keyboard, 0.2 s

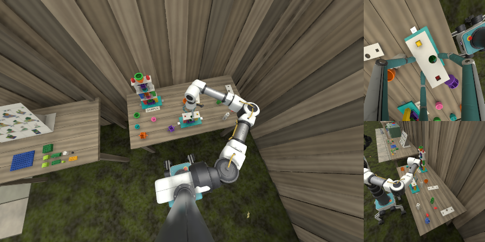R 69 949 429, 2 100 -4, -71 -1 -70, 59, tips 0 -33 198, 43 23 200, -25 9 197. Base. Camera 1082, 0 93 36, 100 0 0

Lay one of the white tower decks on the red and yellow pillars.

> f5 x15 middle 2 -1 0
